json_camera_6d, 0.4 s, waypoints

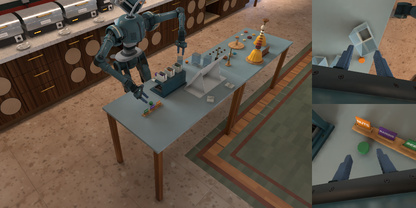R -80 -39 2034, 68 59 44, -8 65 -75, 56. L 242 -501 2361, 2 76 65, -70 -46 54, 48. Base. Camera 1362, -2 -75 -66
{"right": {"position": [-0.080, -0.039, 2.034], "rotation": [0.731, -0.476, -0.489, -0.080, 0.653, -0.753], "gripper": 0.056}, "left": {"position": [0.242, -0.501, 2.361], "rotation": [-0.709, 0.471, -0.525, -0.705, -0.456, 0.544], "gripper": 0.048}, "base": [0.000, 0.000, 0.000]}

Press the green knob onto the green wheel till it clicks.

{"right": {"position": [-0.047, -0.012, 2.054], "rotation": [0.731, -0.481, -0.484, -0.072, 0.651, -0.756], "gripper": 0.056}, "left": {"position": [0.243, -0.501, 2.361], "rotation": [-0.709, 0.470, -0.525, -0.705, -0.456, 0.544], "gripper": 0.048}, "base": [0.000, 0.000, 0.000]}
